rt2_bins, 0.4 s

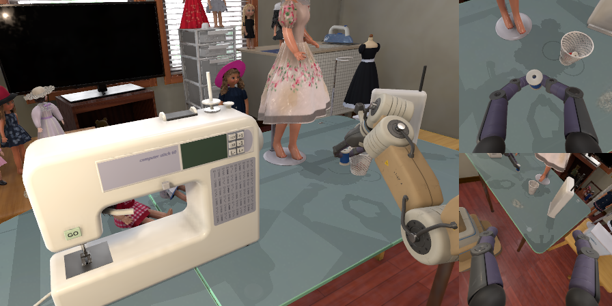R 294 -441 1136, 58 57 -58, 80 -55 25, 126, tips 0 -74 146, 0 74 147. L 561 100 929, 66 -20 -72, -29 -96 0, 12, tips 0 14 146, 0 -15 146. Camera -41 716 1299, 84 -36 -40, -41 -91 -4

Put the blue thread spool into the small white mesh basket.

0 128 128 128 128 128 128 0 128 128 128 128 128 128 156 66 136 128 128 106 255 128 125 126 128 133 125
